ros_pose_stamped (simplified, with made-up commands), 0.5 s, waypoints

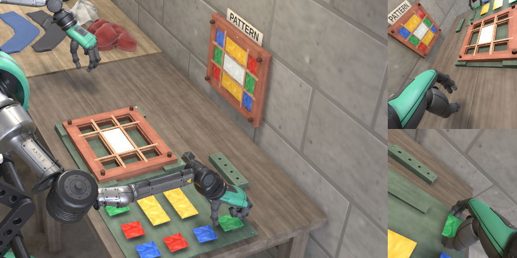R 573 -429 18, 2 0 -100, 100 -4 2, 55, tips 15 12 125, 24 82 125, 6 83 125, -10 40 65, -21 39 59. L 453 323 116, 0 0 -100, -70 71 0, 26, tips 15 -26 125, 24 -67 126, 7 -67 125, -10 -40 66, -22 -39 59. Base. Camera -173 -1449 1159, 43 71 -57, 88 -48 7
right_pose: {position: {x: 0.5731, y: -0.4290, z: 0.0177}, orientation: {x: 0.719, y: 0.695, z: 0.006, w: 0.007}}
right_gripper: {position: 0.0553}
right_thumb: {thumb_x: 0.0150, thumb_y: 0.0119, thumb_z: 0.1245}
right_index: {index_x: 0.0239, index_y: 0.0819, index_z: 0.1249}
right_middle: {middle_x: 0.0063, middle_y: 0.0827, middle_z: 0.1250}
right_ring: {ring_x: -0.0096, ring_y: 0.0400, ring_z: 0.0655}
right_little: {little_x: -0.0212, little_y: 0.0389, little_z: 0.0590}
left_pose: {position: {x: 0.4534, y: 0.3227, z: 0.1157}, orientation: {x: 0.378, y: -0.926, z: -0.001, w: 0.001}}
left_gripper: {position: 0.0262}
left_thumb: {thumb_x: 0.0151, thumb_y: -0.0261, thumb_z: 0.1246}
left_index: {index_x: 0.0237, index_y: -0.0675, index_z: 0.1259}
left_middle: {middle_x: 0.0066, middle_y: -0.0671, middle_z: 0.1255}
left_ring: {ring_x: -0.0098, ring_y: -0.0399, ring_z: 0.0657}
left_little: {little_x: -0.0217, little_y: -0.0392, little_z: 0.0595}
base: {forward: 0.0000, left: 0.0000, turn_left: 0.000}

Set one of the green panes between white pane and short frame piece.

right_pose: {position: {x: 0.5729, y: -0.4282, z: 0.0322}, orientation: {x: 0.719, y: 0.694, z: 0.006, w: 0.007}}
right_gripper: {position: 0.0376}
right_thumb: {thumb_x: 0.0164, thumb_y: 0.0315, thumb_z: 0.1218}
right_index: {index_x: 0.0228, index_y: 0.0702, index_z: 0.1243}
right_middle: {middle_x: 0.0063, middle_y: 0.0709, middle_z: 0.1231}
right_ring: {ring_x: -0.0101, ring_y: 0.0402, ring_z: 0.0617}
right_little: {little_x: -0.0202, little_y: 0.0393, little_z: 0.0557}
left_pose: {position: {x: 0.4532, y: 0.3222, z: 0.1158}, orientation: {x: 0.378, y: -0.926, z: -0.001, w: 0.001}}
left_gripper: {position: 0.0264}
left_thumb: {thumb_x: 0.0144, thumb_y: -0.0257, thumb_z: 0.1246}
left_index: {index_x: 0.0237, index_y: -0.0676, index_z: 0.1259}
left_middle: {middle_x: 0.0066, middle_y: -0.0670, middle_z: 0.1254}
left_ring: {ring_x: -0.0099, ring_y: -0.0406, ring_z: 0.0652}
left_little: {little_x: -0.0216, little_y: -0.0397, little_z: 0.0591}
